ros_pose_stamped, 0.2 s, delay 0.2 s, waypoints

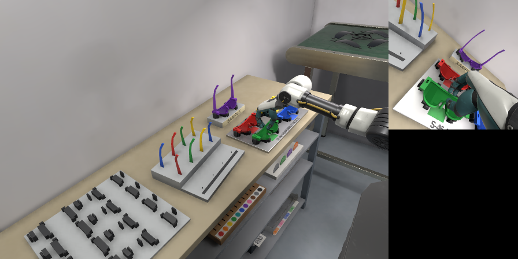R 514 -498 50, 1 0 -100, 99 -11 1, 13, tips 18 34 123, 24 63 126, 7 63 125, -10 40 66, -21 39 60. Base. Camera 172 405 697, 51 -65 -56, -82 -57 -9
pose: {position: {x: 0.5143, y: -0.4978, z: 0.0498}, orientation: {x: 0.744, y: 0.668, z: 0.001, w: 0.004}}
gripper: {position: 0.0135}
thumb: {thumb_x: 0.0179, thumb_y: 0.0343, thumb_z: 0.1230}
index: {index_x: 0.0236, index_y: 0.0627, index_z: 0.1255}
middle: {middle_x: 0.0065, middle_y: 0.0630, middle_z: 0.1253}
ring: {ring_x: -0.0100, ring_y: 0.0398, ring_z: 0.0659}
little: {little_x: -0.0212, little_y: 0.0389, little_z: 0.0595}
base: {forward: 0.0000, left: 0.0000, turn_left: 0.000}

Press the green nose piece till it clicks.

pose: {position: {x: 0.5100, y: -0.4984, z: 0.0312}, orientation: {x: 0.748, y: 0.664, z: -0.001, w: 0.000}}
gripper: {position: 0.0204}
thumb: {thumb_x: 0.0123, thumb_y: 0.0272, thumb_z: 0.1257}
middle: {middle_x: 0.0068, middle_y: 0.0637, middle_z: 0.1252}
ring: {ring_x: -0.0101, ring_y: 0.0400, ring_z: 0.0655}
little: {little_x: -0.0210, little_y: 0.0389, little_z: 0.0595}
base: {forward: -0.0001, left: 0.0001, turn_left: 0.000}
